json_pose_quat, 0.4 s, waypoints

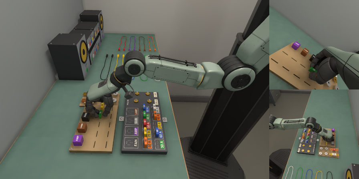R 339 -579 38, 3 -5 -100, 38 -92 5, 15, tips 19 39 149, 31 73 150, 8 73 150, -13 49 80. Base. Camera 692 -286 525, -72 -29 -63, -39 92 2
{"arm": {"position": [0.339, -0.579, 0.038], "rotation": [0.025, 0.980, 0.196, 0.008], "gripper": 0.015, "thumb": [0.019, 0.039, 0.149], "index": [0.031, 0.073, 0.150], "middle": [0.008, 0.073, 0.150], "ring": [-0.013, 0.049, 0.080]}, "base": [0.000, 0.000, 0.000]}

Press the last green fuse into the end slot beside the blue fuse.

{"arm": {"gripper": 0.004, "thumb": [0.019, 0.046, 0.149], "index": [0.031, 0.069, 0.150], "middle": [0.008, 0.068, 0.150], "ring": [-0.013, 0.049, 0.079]}, "base": [0.000, 0.000, 0.001]}
